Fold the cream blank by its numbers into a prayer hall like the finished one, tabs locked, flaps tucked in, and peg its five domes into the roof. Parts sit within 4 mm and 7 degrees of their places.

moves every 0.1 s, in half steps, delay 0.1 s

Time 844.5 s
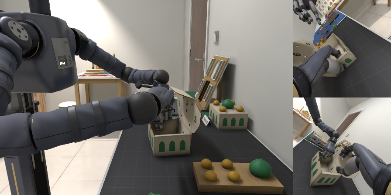C514 R510551412525573563518432571039t515520624i524574625m506574625r490540566l478539559e423539339 L513584459504600495507504600003t517461623i523441624m507444622r490456555l478459551e474542552

L498526504
L498518502
L498510500
L500504500502502504500
L504504500502508504500
L510504502500514502500
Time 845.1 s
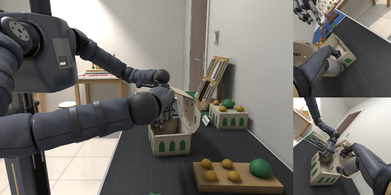C514 R510552412525573563518432571039t515520624i524574625m506574625r490540566l478539559e423539339 L513583459503600496507503600003t517460623i523441624m508443623r490457555l478459551e475541552

L514504502500518500500
L514504504500520500500
L514504504500520500500
L514504502500518500500
L510504502500512500500
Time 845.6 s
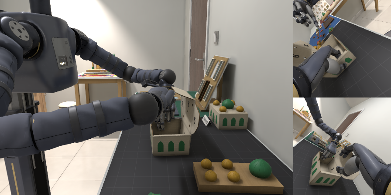C514 R510552412525573563518432571039t515520624i524574625m506574625r490540566l478539559e423539339 L516583460502600496522504597003t518460623i523440624m508443623r490457556l478459551e478540548

hold
L502508502t501468482i498516494l500500499
L500512502
L500516502
L500520502
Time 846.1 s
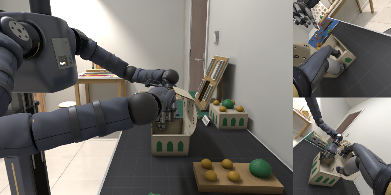C514 R510552412525573563518432571039t515520624i524574625m506574625r490540566l478539559e423539339 L517583460502600495527504596003t518460623i523440624m508443623r490457556l478459551e479540547

hold
hold
R510512462506504508500 L500526502
R520522424510508516500 L500530502
R528530420512510520500e502498500 L500532502t502467481
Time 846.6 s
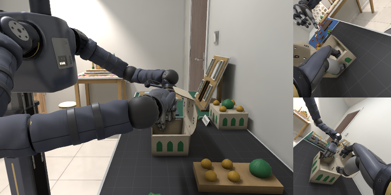C514 R511553407524573565522431569039t515520624i524574625m506574625r490540566l478539559e422539339 L517584460502600495527504596003t518460623i523440624m507444623r490456555l477459551e478540546

R540534436512510522500
R558540454514506524500
R572544468514502524500
R580544480512500522500
R584542490510500518500
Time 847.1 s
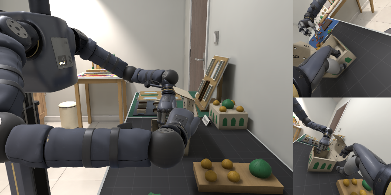C514 R523562394513568572539429559039t515520624i524574625m506574625r490540566l478539559e431541344 L517584460503600495527504596003t519460623i523440624m508444622r490456555l477459551e478540546

R588540510506500512500
R586536528
R552524548
R512514554e496512506
R472504532
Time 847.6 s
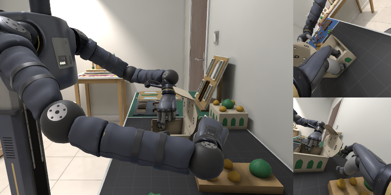C514 R540569401508565575544430556039t515520624i524574625m506574625r490540566l478539559e455540362 L517584460503600495528504596003t519460623i523440624m508444622r490456555l477459550e478540546

R450494506
R440490504
R442488516i500499500
R452486534
R466486550e464504482
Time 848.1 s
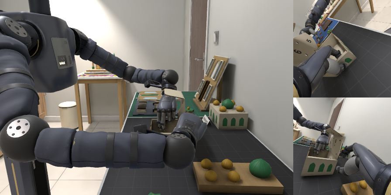C514 R526567406509566575544430556038t515520624i523573625m506574625r490540566l478539559e439545352 L517584459503600495528504596003t518460623i523441624m508443622r490456555l477459550e478540546

R484488562e486504496
R498492562i501502500e502506506
R506496542
hold
hold
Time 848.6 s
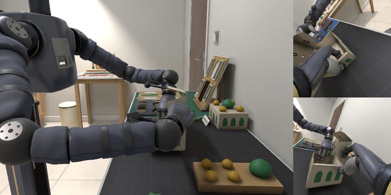C514 R523563418509566575544430556038t515520624i524573625m506573625r490540566l478539559e435546350 L517584460502600494527505596003t518461623i523441624m507443622r490457556l477459550e478540547

hold
Ri500502500
hold
Ri500502501
R504506496m500502500
R504510472m500502501
R506510446 L500530500504500502500
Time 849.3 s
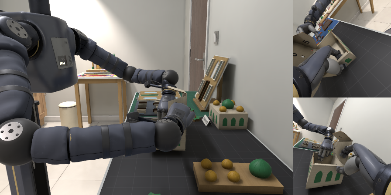C514 R523563418509565575544430556038t515520624i523574626m506573625r490540566l478539559e435546351 L517584460502600494527505596003t518461623i523441624m507443622r490457556l477459550e478540547

R518506434i501501500
R528500438498498500500t500504500i500496500m500495499
R516496456486492496500t501508499i500494499m500495498r500500499
R494492478474486494500t502520496i499488498m500490497r500500497l501501498
R480492490470484492500t500503500i500497500m500498500r499500500l501500500
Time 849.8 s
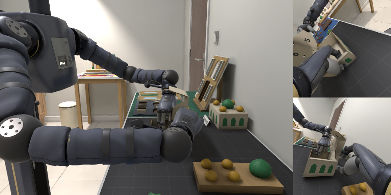C514 R525564404508568573542432560033t515523624i524571626m506571625r490540566l478539559e437543349 L517584459502600495528504596003t518460623i523441624m507444622r490456555l477459550e479540546

R476494492468482492500t500508498i499495499m500495499r500500499l500500499e496462472
R472496498468482490500t499490502i500505501m500503502r500500502l500500501
R470498504468484490500m500503501l500500501
R468502512468486490500
R470504516468486490500
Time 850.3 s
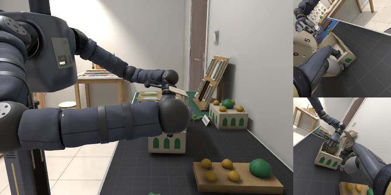C514 R517562402505586551525450583026t515527624i523569625m506569625r490540566l479539559e436535342 L517584459502600495528504596003t518460623i523441624m507443622r490456556l477459550e479540546

R472508524468486492500
R476508530468486492500
R480508540466486492500
R484510550466484492500
R492510562468484494500
